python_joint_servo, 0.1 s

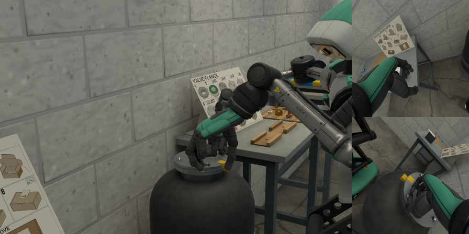R joints 105 61 -112 97 -52 56 110, 470 -201 31, -1 1 -100, 2 100 1, 5, tips 17 33 106, 18 62 108, 7 45 63, -10 42 56, -22 41 51. L joints 136 113 -95 137 82 -91 32, 339 399 231, 0 -1 -100, -99 -17 1, 44, tips 15 -17 125, 24 -76 125, 6 -77 125, -10 -40 66, -22 -39 60. Torso joints 245. Base. Camera 113 1223 567, 34 -90 -26, -94 -35 -3
right.servo_j([1.826, 1.071, -1.963, 1.701, -0.906, 0.975, 1.922])
right.gripper.move(0.005)
right.move_thumb(0.017, 0.033, 0.106)
right.move_index(0.018, 0.062, 0.108)
right.move_middle(0.007, 0.045, 0.063)
right.move_ring(-0.010, 0.042, 0.056)
right.move_little(-0.022, 0.041, 0.051)
left.servo_j([2.371, 1.978, -1.655, 2.386, 1.438, -1.590, 0.550])
left.gripper.move(0.044)
left.move_thumb(0.015, -0.017, 0.125)
left.move_index(0.024, -0.076, 0.125)
left.move_middle(0.006, -0.077, 0.125)
left.move_ring(-0.010, -0.040, 0.066)
left.move_little(-0.022, -0.039, 0.060)
torso.move(0.245)
base.move(0.000, 0.000, 0.000)

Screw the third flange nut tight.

right.servo_j([1.770, 0.936, -1.906, 1.524, -0.830, 1.236, 1.573])
right.gripper.move(0.009)
right.move_thumb(0.016, 0.030, 0.106)
right.move_index(0.018, 0.065, 0.108)
right.move_middle(0.007, 0.045, 0.064)
right.move_little(-0.021, 0.041, 0.051)
left.servo_j([2.367, 1.980, -1.662, 2.386, 1.432, -1.583, 0.549])
left.move_ring(-0.010, -0.040, 0.067)
left.move_little(-0.021, -0.040, 0.059)
torso.move(0.247)
